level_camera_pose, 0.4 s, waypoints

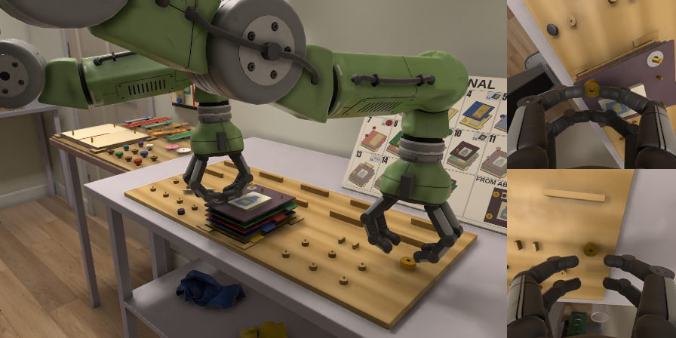R 225 339 567, -6 100 -7, 79 0 -61, 32, tips 18 -24 131, 18 24 131, -18 24 130, -18 -23 131. L -67 314 729, 3 100 -8, 95 0 32, 18, tips 19 17 131, 18 -17 131, -18 -7 127, -18 5 127. Base. Camera 1183, -1 33 94, 100 2 0
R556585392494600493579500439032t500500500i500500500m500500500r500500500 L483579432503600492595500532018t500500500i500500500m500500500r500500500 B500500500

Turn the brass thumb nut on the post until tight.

L480579432497600492594500465003t500487493i500522487m500511493r500489493
